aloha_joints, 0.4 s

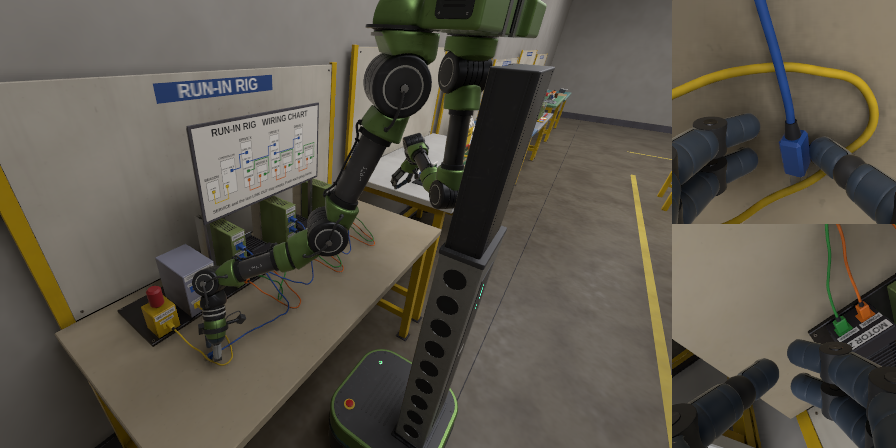R joints 42 -16 125 -20 -86 -100, 345 -447 244, 41 8 -91, 41 88 26, 6, tips 0 -12 146, 12 11 146, -12 11 147. L joints 42 14 56 -30 -78 -59, 392 553 23, 22 2 -98, -87 46 -19, 30, tips 0 24 145, 12 -23 147, -12 -23 147. Torso joints 817. Base. Camera -255 886 843, 50 -71 -50, -80 -60 5
[0.740, 0.252, 0.974, -0.527, -1.354, -1.022, 0.24, 0.000, 0.024, 0.145, 0.012, -0.023, 0.147, -0.012, -0.023, 0.147, 0.738, -0.275, 2.181, -0.342, -1.495, -1.753, 0.04, 0.000, -0.012, 0.146, 0.012, 0.011, 0.146, -0.012, 0.011, 0.147, 0.817, 0.000, 0.000, 0.000]

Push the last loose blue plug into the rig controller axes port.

[0.812, 0.224, 1.019, -0.407, -1.288, -1.115, 0.24, 0.000, 0.024, 0.146, 0.012, -0.023, 0.147, -0.012, -0.022, 0.147, 0.737, -0.275, 2.180, -0.342, -1.495, -1.752, 0.05, 0.000, -0.012, 0.146, 0.012, 0.011, 0.147, -0.012, 0.011, 0.146, 0.817, 0.000, 0.000, 0.000]
